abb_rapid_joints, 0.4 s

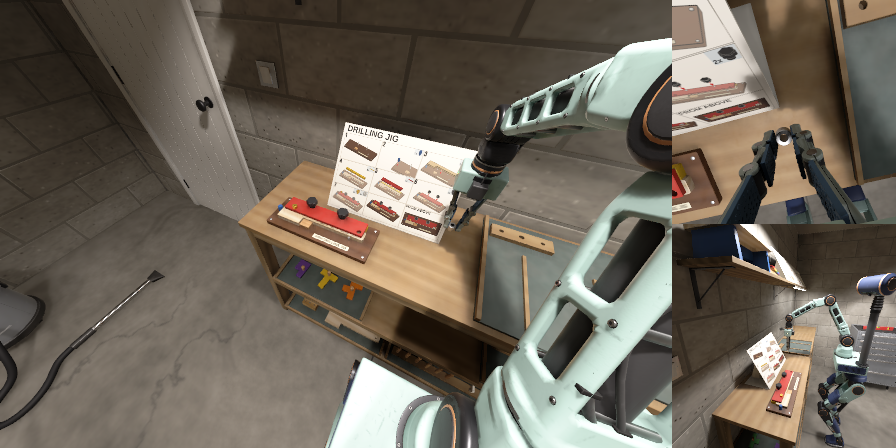R joints 0 24 9 97 -5 59 10, 522 58 133, 0 -1 -100, 0 -100 1, 21. Torso joints 326. Base. Camera -10 170 609, 59 30 -75, 45 -89 0
MoveAbsJ [0.1,24.4,9.0,97.0,-4.7,59.0,10.3], vmax, fine, tool0;
g_MoveTo 20.8;
Set_torso [325.8];
Set_base [0.0,0.0,0.0];

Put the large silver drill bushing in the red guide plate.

MoveAbsJ [-11.2,23.8,11.5,98.0,-5.4,59.0,24.2], vmax, fine, tool0;
g_MoveTo 10.0;
Set_base [0.0,-0.1,0.0];
